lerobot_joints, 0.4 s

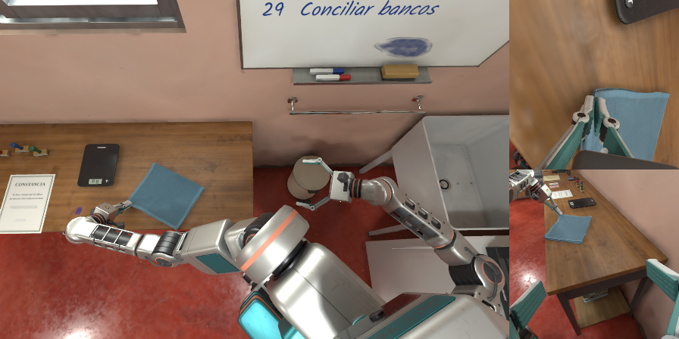R joints 76 -8 -88 87 -81 45 -63, 291 329 1073, -42 77 -48, 82 55 16, 144. L joints -48 29 122 41 94 -110 19, -259 838 834, 44 26 -86, 85 18 49, 2. Torso joints 361. Camera 6 293 1942, 22 21 -95, 70 -72 0
{"right_j1.pos": 75.9, "right_j2.pos": -7.5, "right_j3.pos": -88.4, "right_j4.pos": 87.3, "right_j5.pos": -81.1, "right_j6.pos": 45.5, "right_j7.pos": -62.9, "right_grip.pos": 100, "left_j1.pos": -48.3, "left_j2.pos": 29.1, "left_j3.pos": 121.5, "left_j4.pos": 41.5, "left_j5.pos": 94.0, "left_j6.pos": -110.0, "left_j7.pos": 19.1, "left_grip.pos": 2, "t1.pos": 360.6}

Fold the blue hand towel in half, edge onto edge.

{"right_j1.pos": 75.9, "right_j2.pos": -7.5, "right_j3.pos": -88.4, "right_j4.pos": 87.3, "right_j5.pos": -81.1, "right_j6.pos": 45.5, "right_j7.pos": -62.9, "right_grip.pos": 100, "left_j1.pos": -48.3, "left_j2.pos": 29.1, "left_j3.pos": 121.5, "left_j4.pos": 41.5, "left_j5.pos": 94.0, "left_j6.pos": -110.0, "left_j7.pos": 19.1, "left_grip.pos": 13, "t1.pos": 360.6}
